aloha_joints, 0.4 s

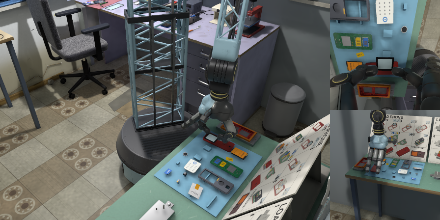R joints -13 69 -14 98 47 18 108, 688 24 59, 0 0 -100, -82 -57 0, 33, tips 0 -29 157, 30 115 166, 0 27 159, -30 114 166. Torso joints 788. Camera 1421 -356 798, -77 20 -61, 26 97 0
[-0.235, 1.212, -0.245, 1.717, 0.815, 0.319, 1.889, 0.21, 0.000, -0.029, 0.157, 0.030, 0.115, 0.166, 0.000, 0.027, 0.159, -0.030, 0.114, 0.166, 0.788]

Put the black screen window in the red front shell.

[-0.311, 1.226, -0.253, 1.629, 0.788, 0.605, 2.012, 0.20, 0.000, -0.028, 0.157, 0.030, 0.119, 0.161, 0.000, 0.026, 0.159, -0.030, 0.119, 0.161, 0.788]
